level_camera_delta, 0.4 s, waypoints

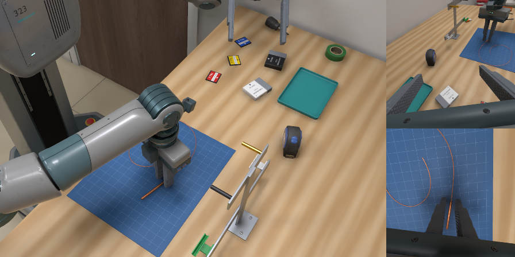R -47 811 483, 0 100 0, 67 0 -74, 20. L 187 659 825, -3 54 -84, -100 -5 1, 128. Camera 830, 2 79 62, 100 -3 0

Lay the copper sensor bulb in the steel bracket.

R500510500500500500500 L500500500500500500500
